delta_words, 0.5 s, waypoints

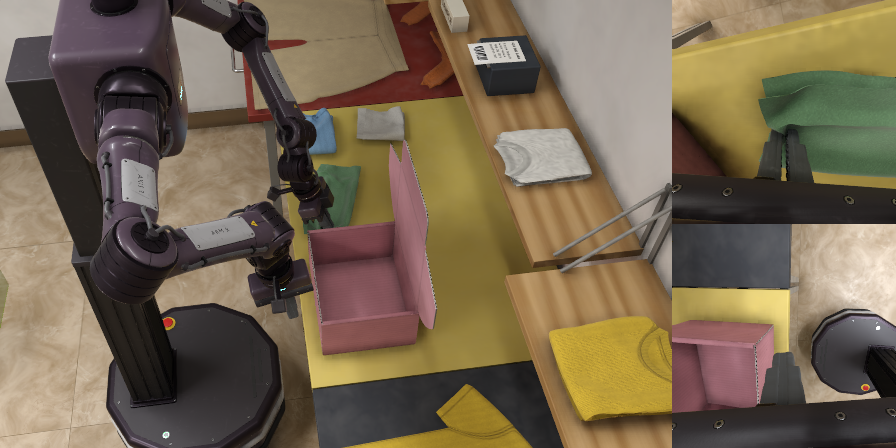R -96 1194 826, 17 99 2, -96 17 -23, 0. L -30 1381 1209, 35 94 -4, 15 -1 99, 4. Base. Camera 1397, -1 75 66, 100 1 0

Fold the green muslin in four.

R right 0 L up 5 away 5 tipleft 1 open 2 B500500500
